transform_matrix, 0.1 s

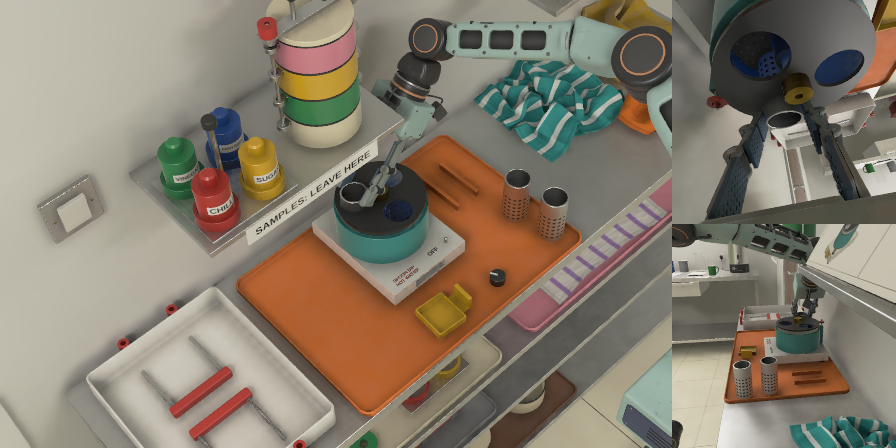R 675 134 163, 1 64 -77, -100 2 0, 47. Base. Camera -203 831 1474, 50 -37 -78, -66 -75 -7
matrix: -0.015 -1.000 0.008 0.675 -0.765 0.017 0.643 0.134 -0.643 0.003 -0.766 0.163; gripper: 0.047
base: 0.000 0.000 0.000

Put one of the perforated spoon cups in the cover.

matrix: -0.014 -1.000 0.009 0.675 -0.766 0.017 0.642 0.134 -0.642 0.002 -0.767 0.162; gripper: 0.066
